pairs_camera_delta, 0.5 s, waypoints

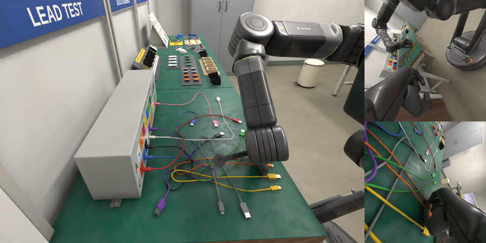R 237 139 563, 42 76 51, 5 -57 82, 0, tips 17 44 103, 19 58 103, 6 43 68, -9 40 60, -21 39 54. L 319 360 85, -24 80 54, 5 57 -82, 10, tips 18 -29 106, 17 -65 108, 6 -43 74, -10 -41 66, -22 -39 60. Base. Camera 431, -2 -83 -56

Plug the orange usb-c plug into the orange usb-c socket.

R: position x=+6 y=+7 z=+3 rotation rx=-0.8 ry=+0.4 rz=-0.4 thumb thumb_x=+1 thumb_y=+3 thumb_z=-1 index index_x=+1 index_y=-2 index_z=+1 middle middle_x=+0 middle_y=+1 middle_z=-5 ring ring_x=-1 ring_y=+1 ring_z=-3 little little_x=+0 little_y=+2 little_z=-3 | L: position x=+0 y=+0 z=+0 grip=-1 thumb thumb_x=+0 thumb_y=+1 thumb_z=+0 index index_x=+0 index_y=+1 index_z=+0 middle middle_x=+0 middle_y=+0 middle_z=+0 ring ring_x=+0 ring_y=+0 ring_z=+0 little little_x=+0 little_y=+0 little_z=+0 | base forward=+0 left=+0 turn_left=+0.0
